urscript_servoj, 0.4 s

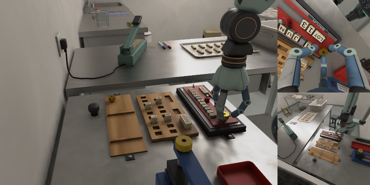R joints 3 6 143 1 24 -110, 273 -13 53, -1 0 -100, -28 96 0, 33, tips 0 -25 146, 21 12 146, -21 12 147. Torso joints 289. Base. Camera 560 527 420, -6 -89 -46, -100 8 -3
servoj([0.0459, 0.1108, 2.4971, 0.0196, 0.4179, -1.9212])
rq_move(195)
set_thumb([0.000, -0.025, 0.146])
set_index([0.021, 0.012, 0.146])
set_middle([-0.021, 0.012, 0.147])
set_torso([0.289])
set_base([0.000, 0.000, 0.0000])

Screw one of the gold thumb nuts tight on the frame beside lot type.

servoj([0.0514, 0.1165, 2.4975, 0.0371, 0.4125, -2.8811])
set_thumb([0.000, -0.024, 0.147])
